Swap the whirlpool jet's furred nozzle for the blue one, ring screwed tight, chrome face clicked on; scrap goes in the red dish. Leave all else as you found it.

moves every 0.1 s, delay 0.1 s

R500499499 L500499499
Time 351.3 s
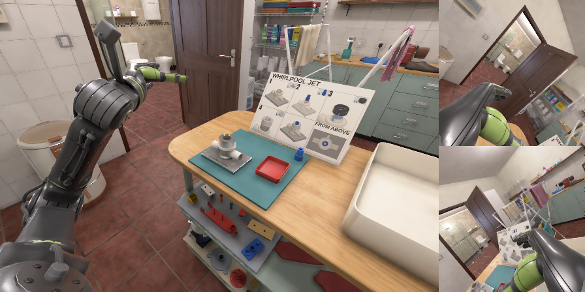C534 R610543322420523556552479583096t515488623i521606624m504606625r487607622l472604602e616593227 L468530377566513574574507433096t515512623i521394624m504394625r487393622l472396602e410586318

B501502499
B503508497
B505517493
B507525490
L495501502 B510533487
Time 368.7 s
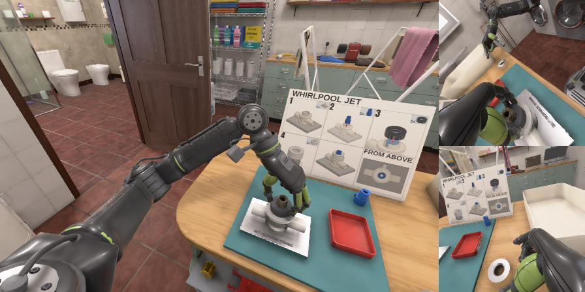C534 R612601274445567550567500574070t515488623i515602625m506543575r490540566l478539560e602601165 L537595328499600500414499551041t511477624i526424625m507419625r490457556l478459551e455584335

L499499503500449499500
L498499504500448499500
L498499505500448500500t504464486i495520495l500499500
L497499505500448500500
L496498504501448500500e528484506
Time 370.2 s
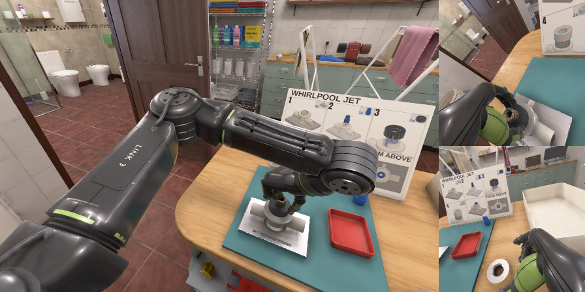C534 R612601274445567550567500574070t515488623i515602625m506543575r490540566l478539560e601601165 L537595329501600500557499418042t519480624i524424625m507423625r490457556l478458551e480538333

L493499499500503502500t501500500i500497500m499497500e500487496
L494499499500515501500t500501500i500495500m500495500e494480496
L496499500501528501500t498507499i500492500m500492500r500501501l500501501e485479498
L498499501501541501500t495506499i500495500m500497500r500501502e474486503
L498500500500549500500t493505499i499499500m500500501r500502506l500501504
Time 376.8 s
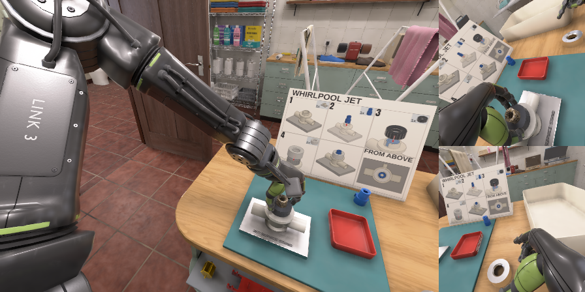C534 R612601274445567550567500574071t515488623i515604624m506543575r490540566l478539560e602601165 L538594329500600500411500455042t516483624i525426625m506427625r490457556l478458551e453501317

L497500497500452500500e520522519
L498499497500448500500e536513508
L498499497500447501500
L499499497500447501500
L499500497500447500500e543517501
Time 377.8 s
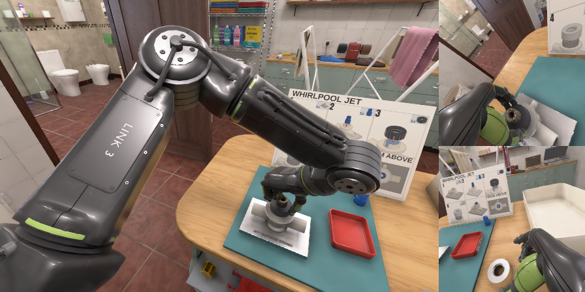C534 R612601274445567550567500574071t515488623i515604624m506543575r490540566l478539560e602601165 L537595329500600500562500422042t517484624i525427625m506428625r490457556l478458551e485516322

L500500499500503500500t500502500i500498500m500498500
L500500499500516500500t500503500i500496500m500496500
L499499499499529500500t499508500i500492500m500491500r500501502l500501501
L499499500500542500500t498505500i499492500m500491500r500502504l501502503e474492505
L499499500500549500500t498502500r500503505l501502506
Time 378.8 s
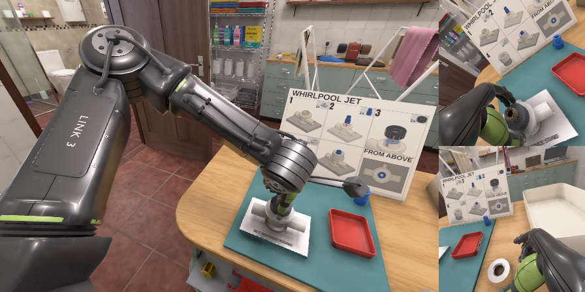C534 R612600274445567550567500574071t515488623i515604624m506543575r490540566l478539560e602601166 L538595328499600499456499410057t516489625i524417626m506417626r490459564l478460557e459516329

L499498500500547500500r500501501l501500501e464511503
L499499501500539499500e476507500
L499499501500535499500r500500501
L499499501500533499500l500501501e486523508
L500499501500533499500e489537513
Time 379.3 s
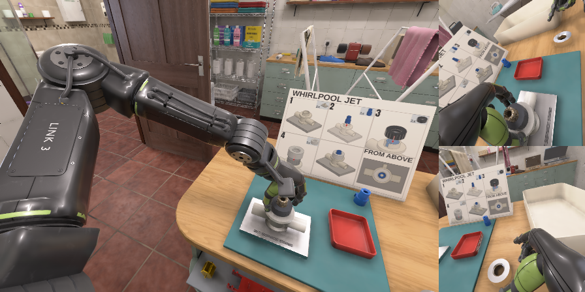C534 R613601274445567550567500574071t515488623i515604624m506543575r490540566l478539560e602601165 L537595328499600500404499473057t516489625i524417626m506418626r490460566l479460559e442522331

L499499501500533500500e494547515
L498500501500535500500e503549514
L498500501500540500500
L498500500500545500500
L499499499500550500500
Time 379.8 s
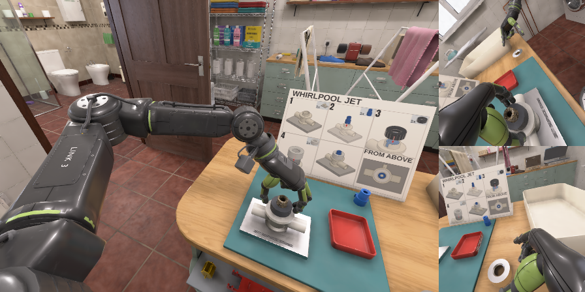C534 R613601274445567550567500574071t515488623i515604624m506543575r490540566l478539560e602601165 L538595328500600500408500538057t516489625i524417626m506418626r490460566l479461560e442544338

L500499499501552500500
L500500499501553500500
L499500499500553501500e550502497
L499499500501552501500
L499499500501553500500
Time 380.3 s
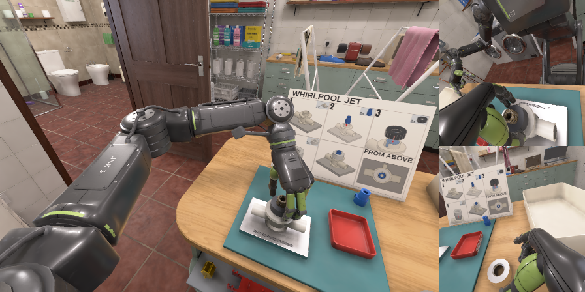C534 R612601274445567550567500574071t515488623i515604624m506543575r490540566l478539560e602601165 L537595328500600499480501598057t516489625i524417626m506418626r490460566l479461560e464551339

L499499499501553501500e546487487
L499500500502553501500e540471484
L499499501502553500500e534468483
L499500500502552500500t499497500i500503500m500504500e527469482
L499500500501544501500t499495500i500505500m500505500e520475484
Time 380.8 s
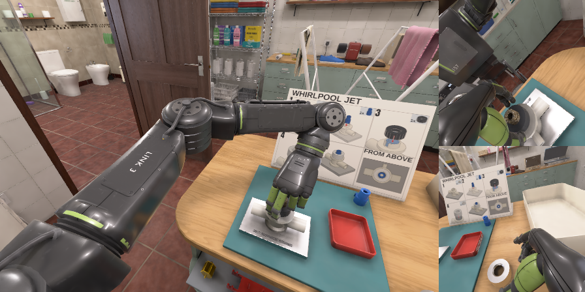C534 R612601274445567550567500574071t515488623i515604624m506543575r490540566l478539560e602601165 L537595328501600499572500570057t516489625i524417626m506418626r490460566l479461560e485542333

L499499501501532501500i500505500m500505500
L499499501501517500500t500501500i500505500m500506500e505492495
Lt500501500i500505500m500506500
Li500505500m500501500
Lt500496500i500502500m500503499
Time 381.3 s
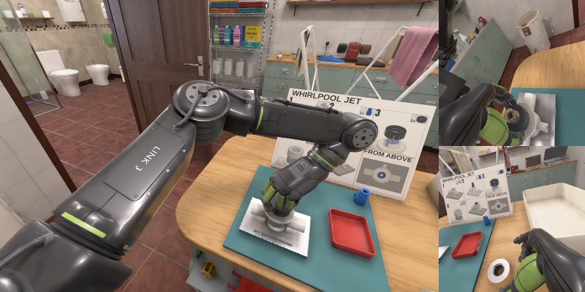C534 R612601274445567550567500574071t515488623i515604624m506543575r490540566l478539560e602601165 L538595329500600500596500526048t515488625i524424626m506425626r490460566l479461560e491534328

Lt501480497i499509498m500510497r500500498l500499498
Lt502467492i498516496m499516494r500500497l501500497
Lt503462489i498519495m499520493r500500497l501499497
Li498519495r500500497l501499497
L499499499500499500500t503462488i498521494m500521492r500500497
L499499499500490500500m500521493r500500497l500500498
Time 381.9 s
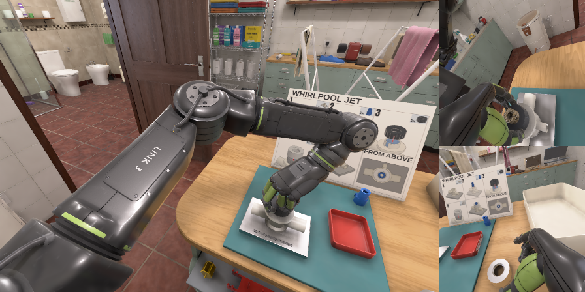C534 R612601274445567550567500574071t515488623i515604624m506543575r490540566l478539560e602601165 L538595329499600500596500527043t515484624i524426625m505426625r490460563l479460556e491534328

L499499499500479499500t501468492i498518496m500518495r500500497l500500498
L499499499500465499500t501473494i498515497m500516496l500500498e491504506
L499500499500454499500m500516495r500499497l500499498
L499500500500449499500l500499498e476502511
L499499500500448499500t502468492i498517496m500518494
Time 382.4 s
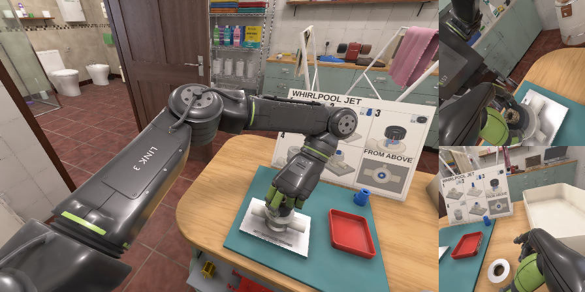C534 R612601274445567550567500574071t515488623i515604624m506543575r490540566l478539560e602601165 L538595328499600500571500570043t515484625i524427625m506426626r490459558l479459553e487537331

L499499500500448499500t502465490i498518495m500519493r499499499l500499499
L498500501500449499500t503461487i497520494m500521492
L498500501500448499500t503461488r500499499e451508512
L498499501501449499500r500498499
L498500501501448499500i498519495
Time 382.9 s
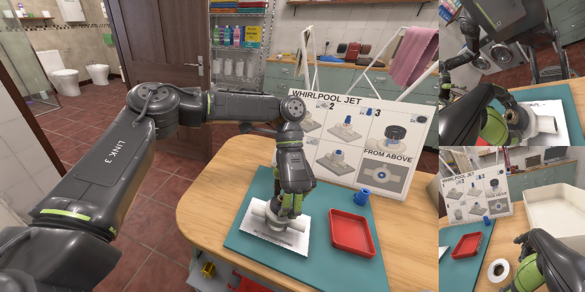C534 R612601274445567550567500574071t515488623i515604624m506543575r490540566l478539560e602601166 L538595328499600500481500598042t514484624i524427625m506427625r490458556l478458551e465538337

L498500501501448500500e456483495
L498500501500450500500
L497500501501452499500e473469487
L497500501501457499500
L497500500501462500500t506461488e500453478
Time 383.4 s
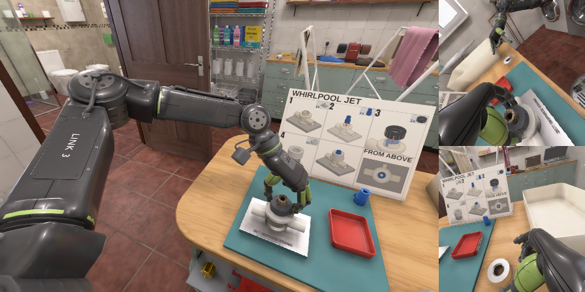C534 R612601274445567550567500574071t515488623i515604624m506543575r490540566l478539560e602601165 L538595328500600499408500540042t514484625i525428625m507426625r490457556l478458551e445529335

L498500499501465500500
L497500499501471500500
L496500499500477501500e524459470
L496500499500481501500e517477481
L496500499501482501500e510488489
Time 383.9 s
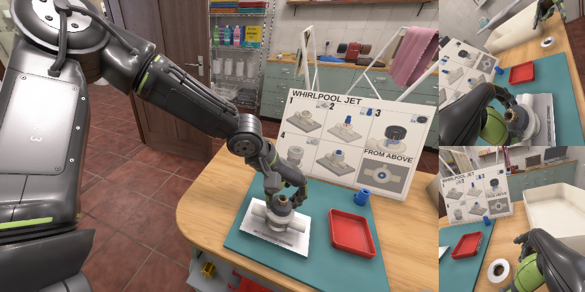C534 R612601274445567550567500574071t515488623i515604624m506543575r490540566l478539560e602601165 L538595329501600499402500480042t514484625i525427625m507426625r490457556l478458551e451504320

L496500499501482501500e507495495
L496500499501479501500e503504503
L497501499501468501500e503514513
L497500499501458501500t507462487i496520494e512521518
L497500499500452500500e525519515
